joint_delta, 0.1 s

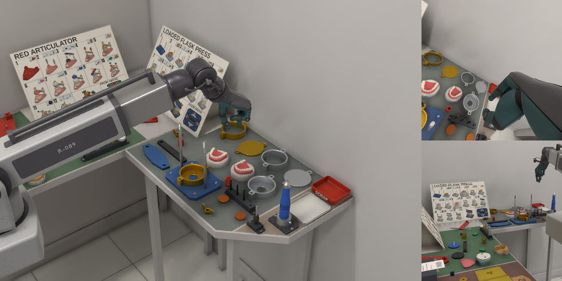R joints 9 103 110 1 -66 -1, 731 -83 1123, 0 1 -100, 99 -13 0, 6, tips 15 29 122, 15 65 123, 6 36 87, -9 31 78, -18 32 70. Torso joints 695. Base. Camera -88 -1186 2029, 45 68 -57, 83 -56 -1

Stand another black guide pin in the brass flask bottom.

R534490508501515494499t500500500i500500500m500500500r500500500l501501500 B500500500
